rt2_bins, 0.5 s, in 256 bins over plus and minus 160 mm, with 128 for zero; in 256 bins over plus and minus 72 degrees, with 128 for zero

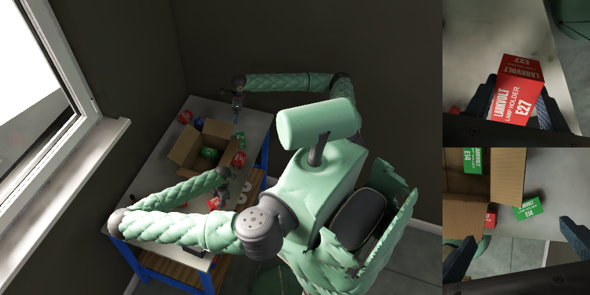R 695 -352 271, 7 9 -99, 61 -79 -2, 110. L 487 33 81, 5 17 -98, -95 31 0, 49. Base. Camera -193 613 1597, 46 -43 -77, -74 -67 -7

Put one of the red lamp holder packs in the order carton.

0 119 104 30 130 123 138 1 129 129 127 128 128 128 151 128 128 128
